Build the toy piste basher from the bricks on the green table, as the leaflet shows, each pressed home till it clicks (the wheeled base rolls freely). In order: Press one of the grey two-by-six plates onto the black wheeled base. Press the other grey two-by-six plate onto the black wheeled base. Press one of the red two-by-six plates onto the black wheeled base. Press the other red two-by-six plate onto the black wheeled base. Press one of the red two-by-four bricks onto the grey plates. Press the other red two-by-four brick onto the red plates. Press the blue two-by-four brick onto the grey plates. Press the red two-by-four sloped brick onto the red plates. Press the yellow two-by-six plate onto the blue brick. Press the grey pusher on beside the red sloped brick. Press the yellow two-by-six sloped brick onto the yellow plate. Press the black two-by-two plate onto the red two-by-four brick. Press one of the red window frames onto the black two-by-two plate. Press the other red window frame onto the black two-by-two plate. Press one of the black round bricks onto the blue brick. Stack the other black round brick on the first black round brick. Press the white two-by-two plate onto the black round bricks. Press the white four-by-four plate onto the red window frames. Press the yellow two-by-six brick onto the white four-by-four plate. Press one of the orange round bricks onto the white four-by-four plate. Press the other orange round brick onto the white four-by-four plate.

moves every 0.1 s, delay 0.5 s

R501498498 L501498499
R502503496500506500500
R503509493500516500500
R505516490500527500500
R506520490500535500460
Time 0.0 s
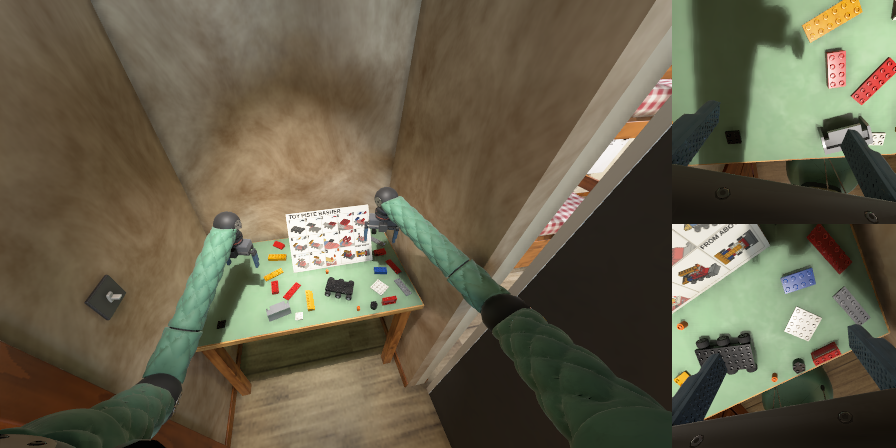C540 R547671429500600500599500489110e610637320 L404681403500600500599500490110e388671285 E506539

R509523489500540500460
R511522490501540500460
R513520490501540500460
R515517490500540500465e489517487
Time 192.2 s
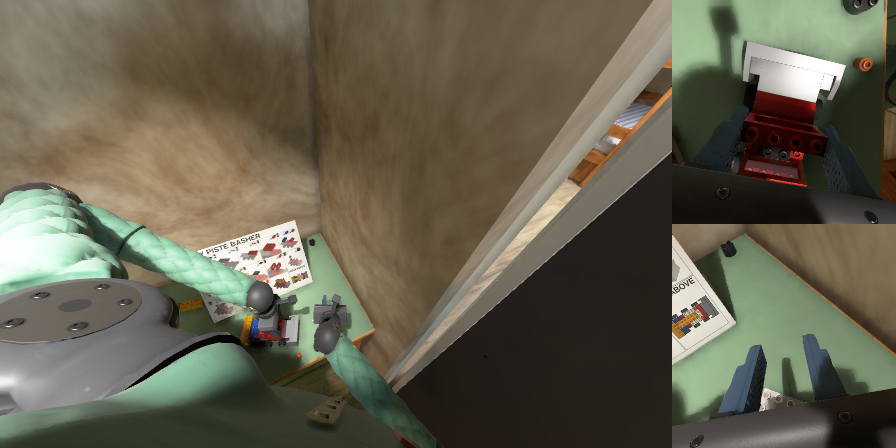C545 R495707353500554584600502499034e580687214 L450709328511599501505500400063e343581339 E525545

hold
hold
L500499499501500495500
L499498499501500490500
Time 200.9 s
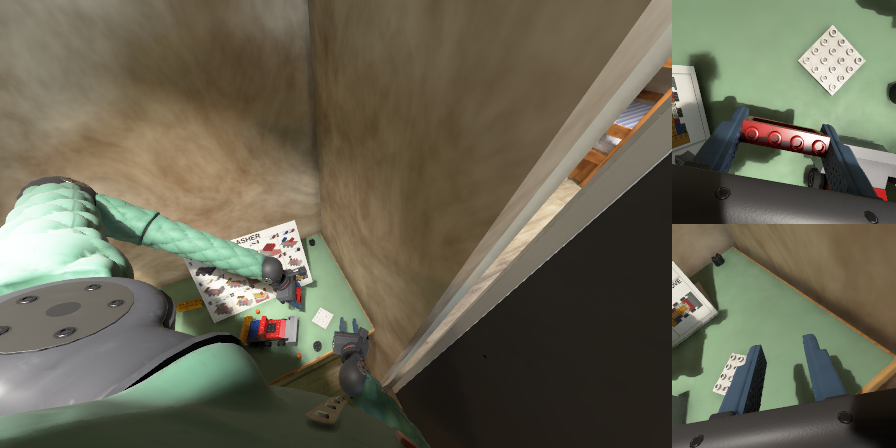C546 R511709332496546589599516496034e594683187 L467715357537593501504500400063e350584347 E525545

hold
L500503499
L500507499
L500507499
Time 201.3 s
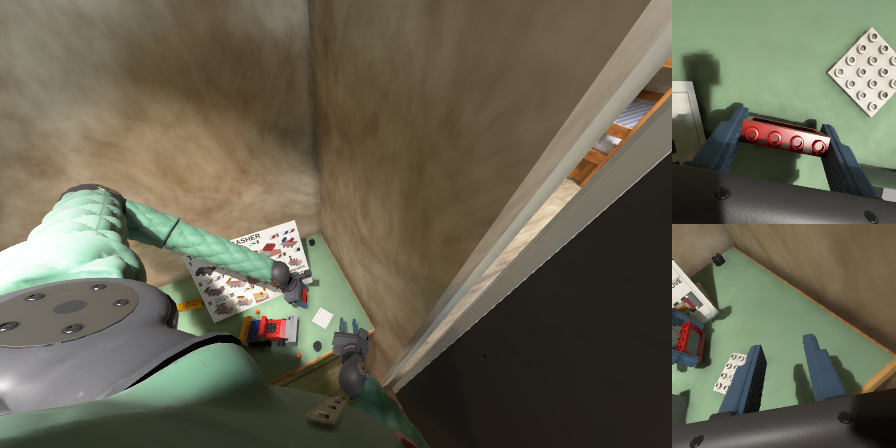C545 R511708332496546589599516496034e594683187 L470725361539592502504500400063e355590350 E525545

L500504499
hold
hold
L501499498500499501513
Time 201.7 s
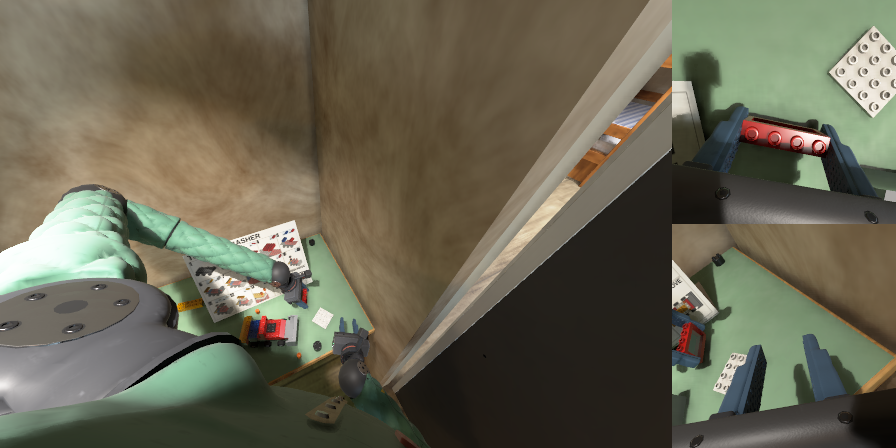C545 R511709332496546589599516496034e594683187 L469726361539592502504500400063e355590350 E525545

hold
L501499498500500500500
L500499499
L500495499
L500477499
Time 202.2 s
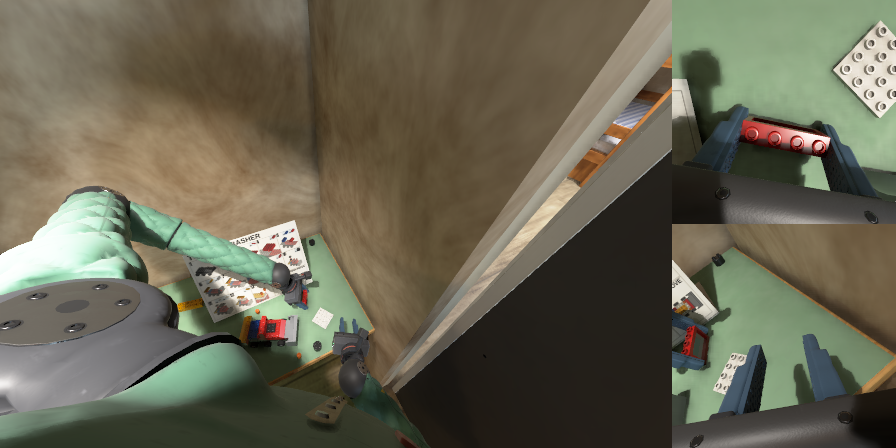C545 R511709332496546589599516496034e594683187 L469728361539592502504500400063e356592351 E525545

L501458499e488478496
L501450499500500502500e488473497
L500457498500500507500
L500476499499500519500
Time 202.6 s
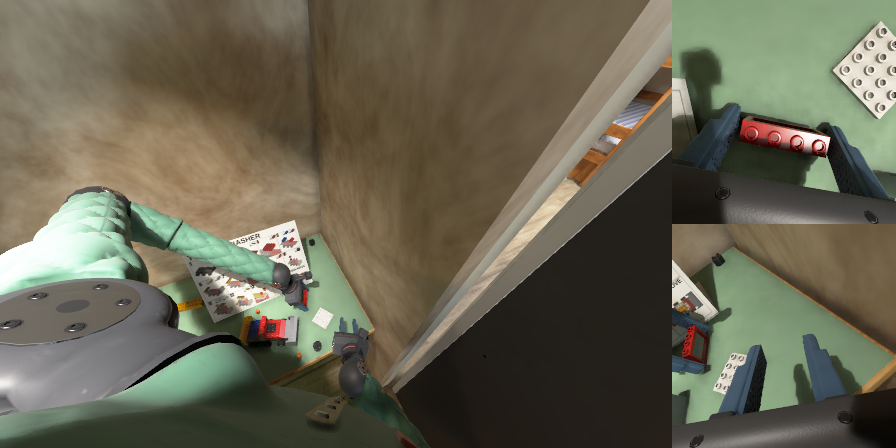C545 R511709332496546589599516496034e594683187 L469728361539592502505500400076e356591350 E525545

L499498499498500529504
L500514500499501526500
L499521500499501517500
L499516498500500509500
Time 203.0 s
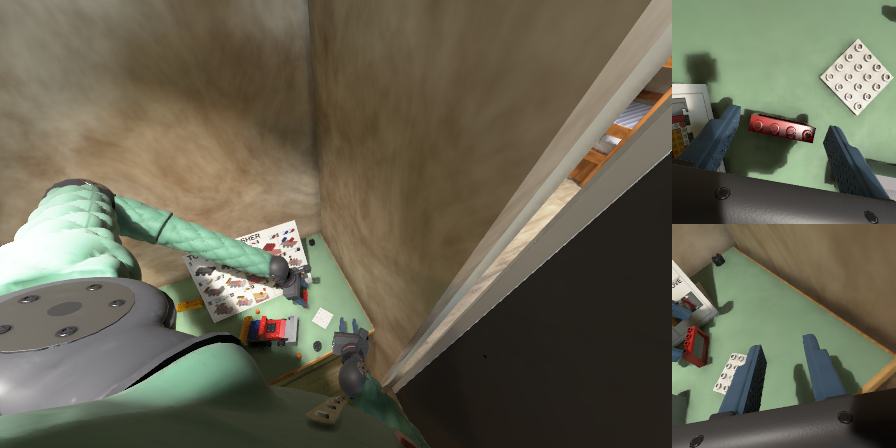C545 R511708332496546589599516496034e594683187 L469714360538593502505500400076e352584349 E525545

hold
hold
hold
hold
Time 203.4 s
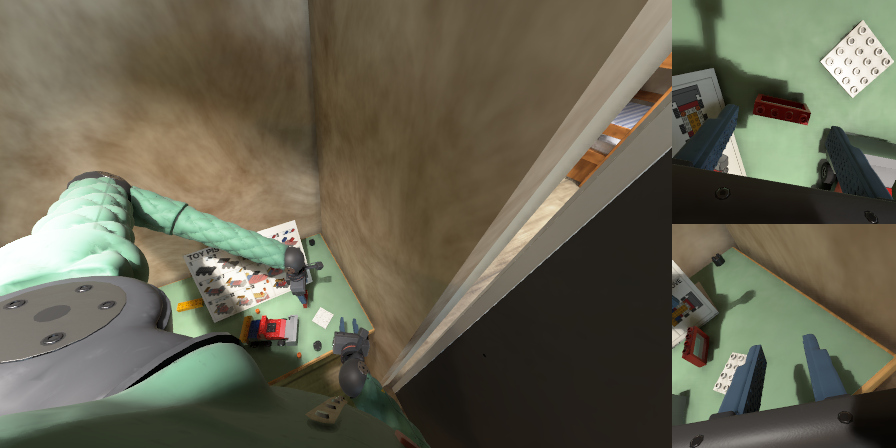C545 R511709333496546589599516496034e594683187 L469711361508600500504500400080e360586357 E525545

hold
hold
hold
L500512499e508504505
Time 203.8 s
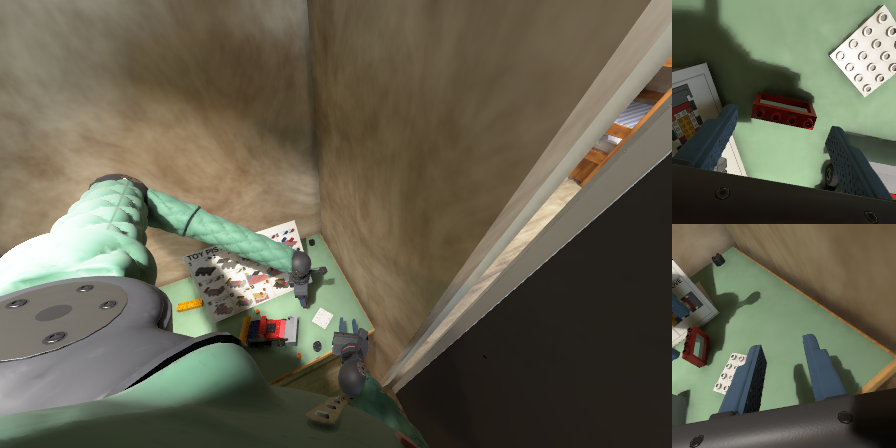C545 R510708332496546589599516496034e594683187 L468715360500600500505500400080e365589359 E525545

L499524499
L500524500
L500515499
L500506500500500500500
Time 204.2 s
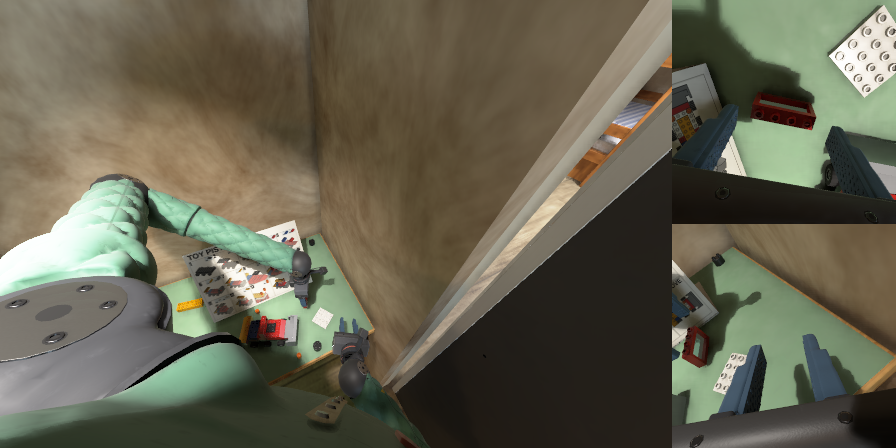C545 R510709332496546589599516496034e594683187 L468715360500600500504500400080e365589360 E525545

L501501498500500500460
L501499498500500500460
L501499499500500500460
L500499499500500500460
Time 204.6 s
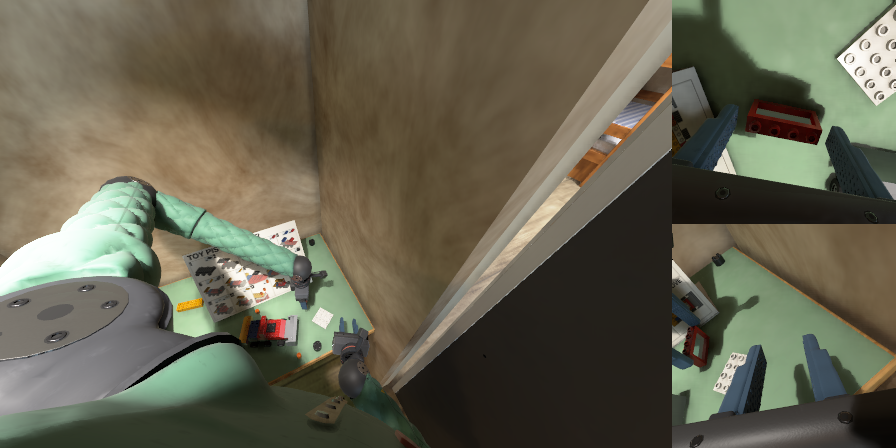C545 R510708332496546589599516496034e594683187 L468723360500600500504500400080e368592361 E525545

L500498499500500500490
L500498499500500500490
L501499499500500500490
hold
